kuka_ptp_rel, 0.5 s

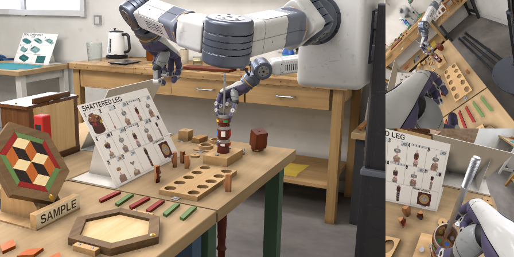R joints 17 64 -36 107 48 -40 56, 529 -300 169, 7 41 -91, 98 -17 0, 29, tips 16 14 125, 16 71 125, 6 45 63, -10 43 56, -22 42 51. L joints 50 82 -42 111 -59 83 116, 399 330 370, 0 0 -100, 3 100 0, 23, tips 16 -21 107, 17 -73 108, 6 -44 74, -10 -40 66, -21 -39 59. Torso joints 817. Base. Camera -315 1531 587, 46 -86 -23, -88 -47 0

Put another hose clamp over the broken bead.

R: PTP_REL {A1 0.31, A2 0.93, A3 0.54, A4 1.32, A5 0.63, A6 -0.96, A7 0.49}
R: GRIP(14.0)
L: PTP_REL {A1 -0.10, A2 0.27, A3 0.01, A4 0.14, A5 0.16, A6 -0.14, A7 -0.15}
L: GRIP(22.6)
